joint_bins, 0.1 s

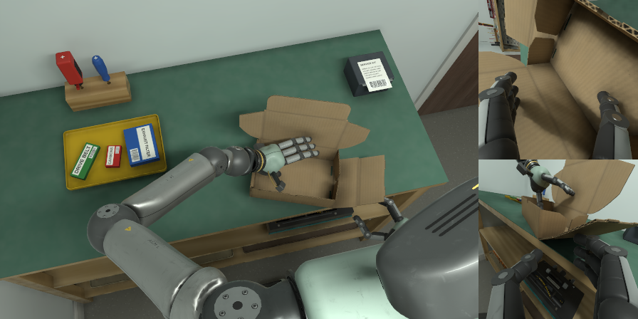R joints -39 39 -23 98 6 39 89, 322 -189 847, 79 61 -7, 60 -75 29, 50, tips 0 -35 145, 23 33 146, 0 33 147, -23 33 147. L joints 57 40 -92 96 -25 3 51, 497 -17 897, 13 -77 -63, -11 62 -78, 126, tips 0 75 145, 23 -73 147, 0 -73 147, -23 -73 147. Torso joints 845. Base. Camera 48 245 2004, 40 -9 -91, -22 -98 0

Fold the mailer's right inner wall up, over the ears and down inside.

130 135 126 131 127 124 119 102 128 128 128 128 128 128 128 128 128 128 128 128 128 128 128 128 128 128 128 255 128 128 128 128 128 128 128 128 128 128 128 128 128 128 128 128
